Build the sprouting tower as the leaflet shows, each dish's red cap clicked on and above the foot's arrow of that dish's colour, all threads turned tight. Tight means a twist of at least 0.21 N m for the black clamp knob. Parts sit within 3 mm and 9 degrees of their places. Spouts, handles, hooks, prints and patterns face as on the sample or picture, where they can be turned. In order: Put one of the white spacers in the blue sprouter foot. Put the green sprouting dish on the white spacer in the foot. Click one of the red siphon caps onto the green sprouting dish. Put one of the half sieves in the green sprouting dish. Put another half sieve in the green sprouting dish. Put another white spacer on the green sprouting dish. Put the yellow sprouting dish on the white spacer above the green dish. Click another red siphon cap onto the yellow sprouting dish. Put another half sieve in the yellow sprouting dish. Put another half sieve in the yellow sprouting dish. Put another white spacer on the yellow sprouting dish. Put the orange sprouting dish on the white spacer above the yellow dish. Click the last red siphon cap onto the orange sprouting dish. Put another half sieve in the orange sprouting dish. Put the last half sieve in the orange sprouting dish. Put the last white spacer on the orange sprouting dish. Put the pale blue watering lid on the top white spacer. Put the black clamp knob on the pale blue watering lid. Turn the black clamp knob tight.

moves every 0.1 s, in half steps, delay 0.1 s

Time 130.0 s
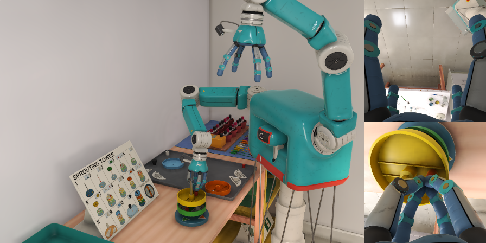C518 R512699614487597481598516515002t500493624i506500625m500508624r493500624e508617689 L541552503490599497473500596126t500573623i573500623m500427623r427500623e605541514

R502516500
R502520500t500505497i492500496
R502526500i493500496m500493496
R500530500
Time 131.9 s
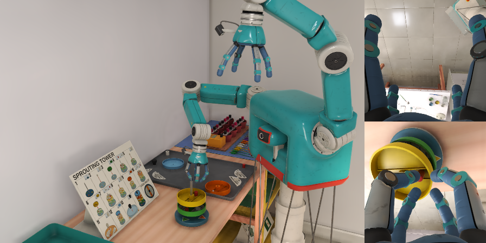C518 R512693622489598483599511497024t500481623i519500623m500519623r482500623e511613698 L541552503490599497473500596126t500573623i573500623m500427623r427500623e605541514

R485498534499536492500m500499500
R485500536499538492500
R485500536499536492500t500501500i499500500r501500500
R485500534499536492500
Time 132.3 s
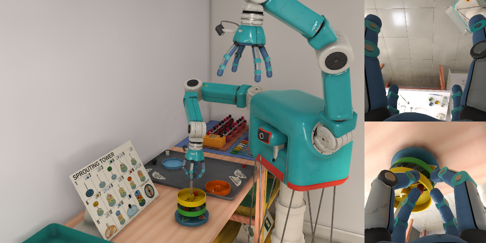C518 R509693630491598485595505470024t500481623i519500623m500519623r482500623e513612706 L541552503490599497473500596126t500573623i573500623m500427623r427500623e605541514

R483502532499536492500e511496520
R483504534501536494500
R481504534501536494500
R481504534501538492500
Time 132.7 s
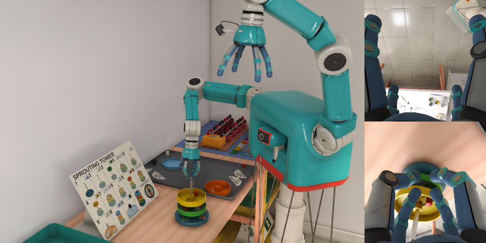C518 R505694638493599487584499445023t500482623i518500623m500518623r482500623e516612711 L541552503490599497473500596126t500573623i573500623m500427623r427500623e604542515

R483506532501538492500
R481506532501536494500
R481506532501536494500
R479508531501536494500
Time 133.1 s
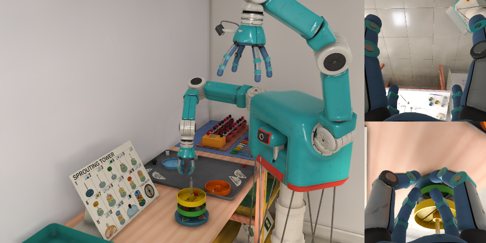C518 R501696645495599490564495424023t500482623i518500623m500518623r483500623e519612715 L541552503490599497473500596126t500573623i573500623m500427623r427500623e604542515

R480508529501536494500
R480508529501538494500
R481508532503538494500
R479508531503536496500
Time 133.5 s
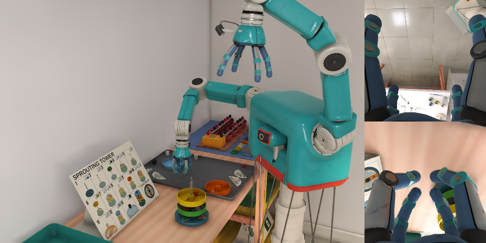C518 R496698652497600491540493409023t500482623i518500623m500518623r483500623e520613718 L541552503490599497473500596126t500573623i573500623m500427623r427500623e604542515

R479508531503536496500e503498505
R481508532503538494500
R479506531503538496500
R479508531503536496500
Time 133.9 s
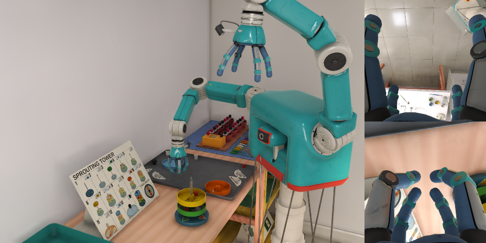C518 R492700659499600494513494401023t500482623i518500623m500518623r483500623e521613720 L541552503490599497473500596126t500573623i573500623m500427623r427500623e604541514

R479508531503536496500
R481508532503538496500
R481508532503538496500
R479508531505536497500
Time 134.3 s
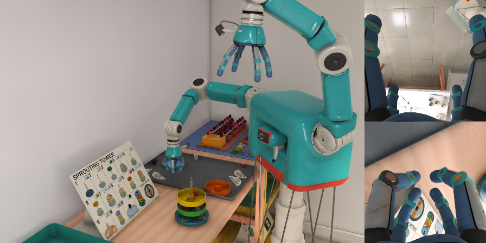C518 R487703665501600496484496401023t500482623i518500623m500518623r483500623e522615721 L541552503490599497473500596126t500573623i573500623m500427623r427500623e604541514

R480508529505536497500
R480506529503536496500
R479506531505536497500
R479508531505538497500
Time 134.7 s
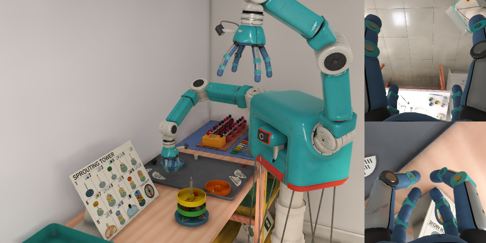C518 R482705672503600498458500409023t500482623i518500623m500518623r483500623e523616721 L541552503490599497473500596126t500573623i573500623m500427623r427500623e604541514

R481508530504538499500e495504495
R479508531504536499500e497500495
R479506531504536499500
R481508532506538499500
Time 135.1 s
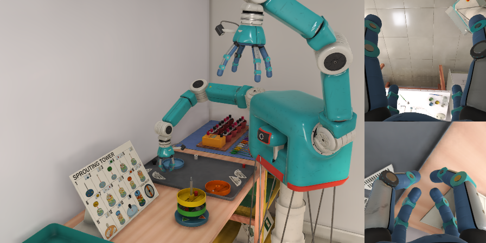C518 R478707679505600500434504425023t500482623i518500623m500518623r483500623e522617721 L541552503490599497473500596126t500573623i573500623m500427623r427500623e604542514

R479508531506538499500
R479508531506536499500
R480508529504536499500
R480508529504536499500
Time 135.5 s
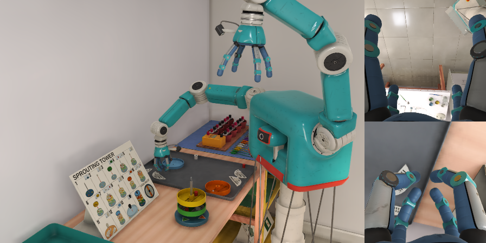C518 R473710686507600503416508447023t500482623i518500623m500518623r483500623e521619720 L541552503490599497473500596126t500573623i573500623m500427623r427500623e604542515

R479508531506538499500
R479506531508538499500
R479506531506536499500
R481508530506536501500
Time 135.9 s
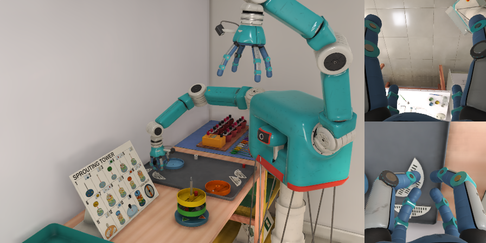C518 R468712693510599505404511473023t500482623i518500623m500518623r483500623e520622718 L541552503490599497473500596126t500573623i573500623m500427623r427500623e604542515

R481508532508536501500
R479508531508536501500
R480506529506536501500
R482506528506532501500e487512478
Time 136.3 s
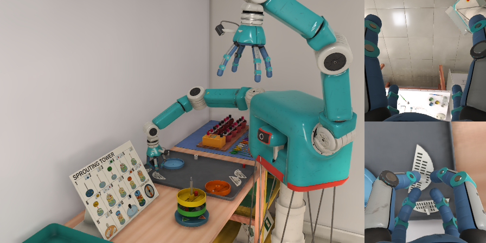C518 R464714700511599507401511501023t500482623i518500623m500518623r483500623e519626715 L541552503490599497473500596126t500573623i573500623m500427623r427500623e604542514

R487504520506524501500
R492500511504516501500
R499500506
R500498502
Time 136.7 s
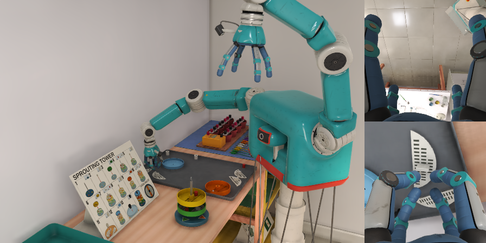C518 R461716704513599509403511520023t500482623i518500623m500518623r483500623e517628711 L541552503490599497473500596126t500573623i573500623m500427623r427500623e604541514

hold
hold
R506510501
R510524501
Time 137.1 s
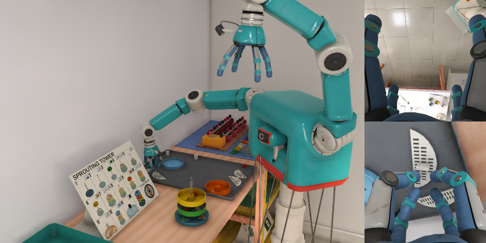C518 R461716704513599509403511521023t500482623i518500623m500518623r483500623e517628711 L541552503490599497473500596126t500573623i573500623m500427623r427500623e604541514

R512532502
R512534502
R508530503
R506524503
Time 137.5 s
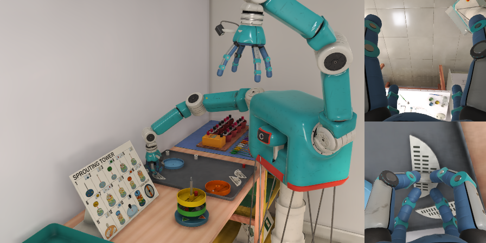C518 R463724705513599509403511521023t500482623i518500623m500518623r483500623e517632711 L541552503490599497473500596126t500573623i573500623m500427623r427500623e604541514

R504512503
hold
hold
Rt500504500i496500500m500497500r504500500
Rt500505500i495500500m500496500r505500500
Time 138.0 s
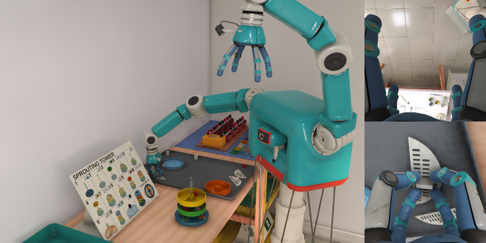C518 R463726705513599509403511521023t500482623i518500623m500518623r483500623e517634710 L541552503490599497473500596126t500573623i573500623m500427623r427500623e604541514

Rt500505500i495500500r505500500
Rt500505500i495500500m500496500r505500500
Rt500505500i495500500m500496500r505500500
Rt500499500i494500500m500496501r501500500
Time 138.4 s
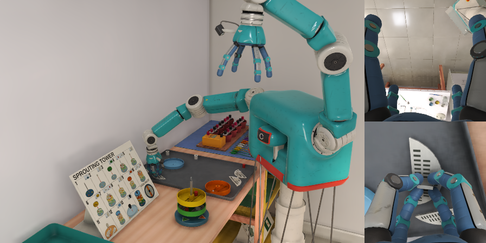C518 R463726705513599509403511521014t500488623i513500623m500514623r487500624e517634710 L541552503490599497473500596126t500573623i573500623m500427623r427500623e604541514

Rt500499499i499500499m500495500
Rt500505497i493500496m500495497r508500496
Rt500511495i487500492m500489493r515500492
Rt500513494i482500489m500485490r519500489
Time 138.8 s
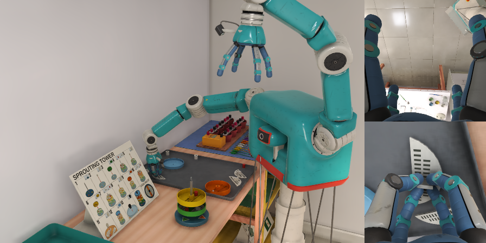C518 R463726705513599509403511521011t500488623i511500624m500512624r488500624e517634710 L541552503490599497473500596126t500573623i573500623m500427623r427500623e604541514

Rr517500490
hold
Ri484500491
hold
hold
